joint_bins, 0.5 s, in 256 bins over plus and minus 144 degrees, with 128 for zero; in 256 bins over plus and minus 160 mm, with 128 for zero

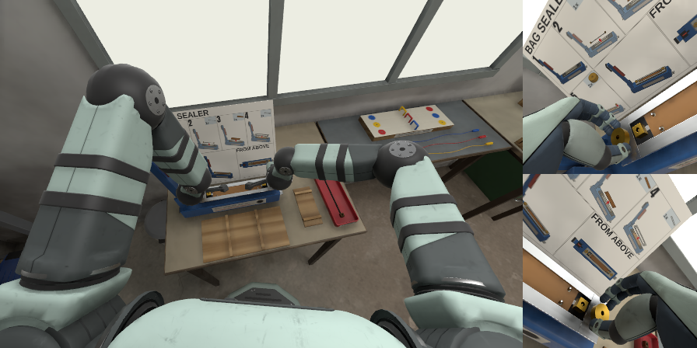R joints 86 9 69 89 56 40 -18, 522 0 107, 0 1 -100, 100 7 0, 22, tips 13 21 105, 20 56 105, 5 55 105, -9 36 47. L joints 115 -1 9 119 33 31 45, 453 242 106, -1 0 -100, -85 -53 1, 21, tips 15 -22 104, 20 -55 105, 5 -56 105, -8 -35 48. Torso joints 839. Base. Head 4 57. Camera 125 7 759, 54 4 -84, 7 -100 0

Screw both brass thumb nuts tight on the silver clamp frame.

133 135 116 123 97 91 72 67 128 130 128 128 127 128 128 129 128 128 126 135 122 126 137 107 147 87 164 67 127 128 128 128 128 128 128 129 128 128 129 134 128 128 128 128 128 128
